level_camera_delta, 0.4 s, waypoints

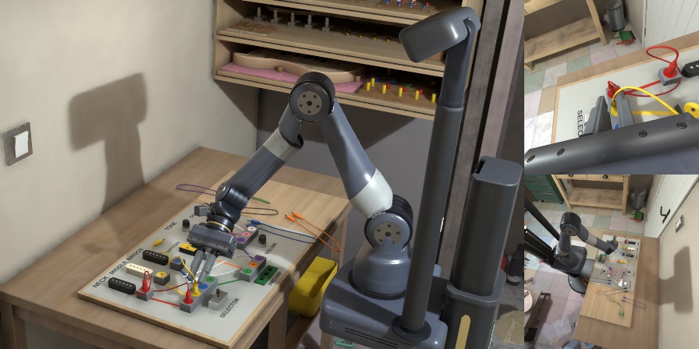R -108 949 1419, -33 62 -71, -90 0 43, 17. Base. Camera 1035, 2 43 90, 100 -5 0

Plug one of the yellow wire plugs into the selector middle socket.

R499498499500500501485 B500500500
